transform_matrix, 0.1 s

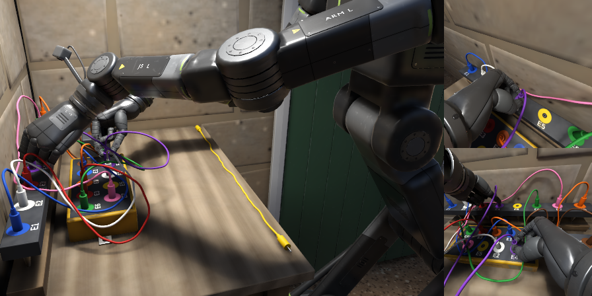R 565 -127 80, 7 66 -75, 100 -5 5, 0, tips 17 39 123, 16 60 125, 7 45 63, -11 43 56, -22 41 51. L 694 -20 128, 50 -34 -80, -54 -84 2, 0, tips 16 -36 124, 16 -58 126, 7 -45 63, -10 -43 56, -22 -41 51. Base. Camera 465 724 460, -18 -90 -41, -98 19 2
right matrix: 0.010 0.997 0.071 0.565 0.752 -0.054 0.657 -0.127 0.659 0.047 -0.751 0.080; gripper: 0.000; thumb: 0.017 0.039 0.123; index: 0.016 0.060 0.125; middle: 0.007 0.045 0.063; ring: -0.011 0.043 0.056; little: -0.022 0.041 0.051
left matrix: 0.675 -0.545 0.497 0.694 -0.423 -0.838 -0.344 -0.020 0.604 0.022 -0.797 0.128; gripper: 0.000; thumb: 0.016 -0.036 0.124; index: 0.016 -0.058 0.126; middle: 0.007 -0.045 0.063; ring: -0.010 -0.043 0.056; little: -0.022 -0.041 0.051
base: 0.000 0.000 0.000

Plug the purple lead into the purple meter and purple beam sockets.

right matrix: 0.019 0.998 0.056 0.562 0.757 -0.051 0.652 -0.127 0.653 0.030 -0.757 0.064; thumb: 0.020 0.072 0.105; index: 0.023 0.024 0.105; middle: 0.007 0.045 0.062; ring: -0.011 0.043 0.057
left matrix: 0.685 -0.543 0.485 0.693 -0.422 -0.839 -0.343 -0.020 0.593 0.030 -0.804 0.113; thumb: 0.020 -0.072 0.105; index: 0.024 -0.021 0.104; middle: 0.007 -0.045 0.062; little: -0.021 -0.041 0.051
